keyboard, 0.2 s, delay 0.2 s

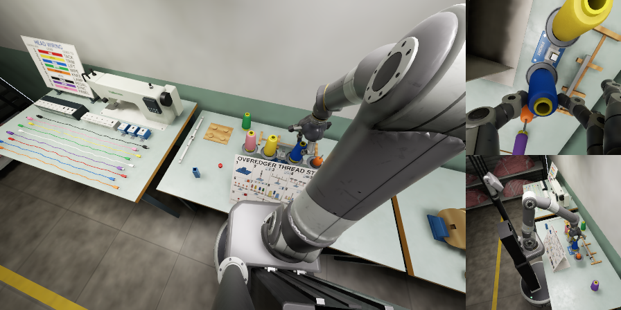R 330 614 421, 4 100 1, -4 -1 100, 45, tips 0 -36 176, 30 101 174, 0 32 178, -30 94 176. Base. Camera 1567, 0 86 51, 100 0 0

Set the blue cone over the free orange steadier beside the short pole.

> a1 r8 z15 thumb 0 -7 0 index 0 6 -4 middle 0 7 0 ring 0 7 -4
